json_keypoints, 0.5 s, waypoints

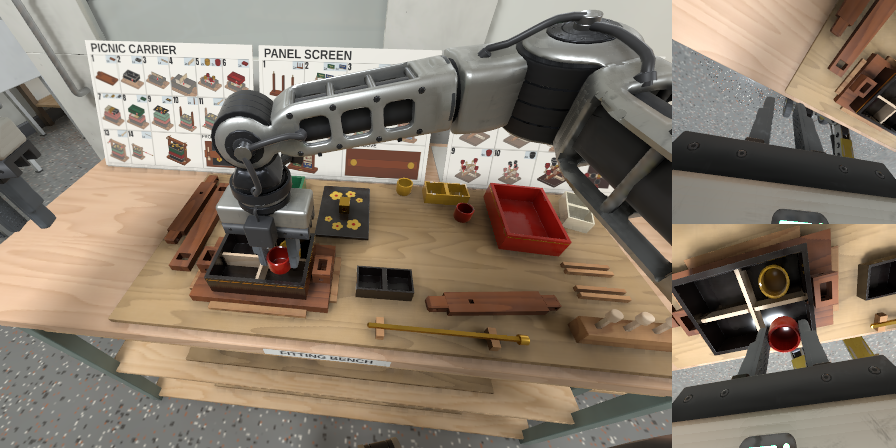R 393 26 102, 0 0 -100, -27 -96 0, 36. L 439 330 194, -1 0 -100, 0 -100 0, 24. Base. Head -10 46. Camera 119 -14 448, 68 -12 -72, -17 -98 0
{"right": {"points": [393.1, 25.7, 222.0, 400.8, 52.7, 102.0, 385.6, -1.1, 102.0]}, "left": {"points": [439.7, 330.8, 313.7, 438.9, 308.1, 193.8, 438.8, 352.3, 193.6]}, "base": [0.0, 0.0, 0.000], "head": [-0.175, 0.803]}

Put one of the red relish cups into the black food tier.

{"right": {"points": [394.1, 24.9, 184.4, 401.4, 50.1, 64.4, 387.2, -0.2, 64.3]}, "left": {"points": [439.9, 330.9, 313.5, 439.0, 308.2, 193.6, 439.0, 352.4, 193.4]}, "head": [-0.176, 0.804]}
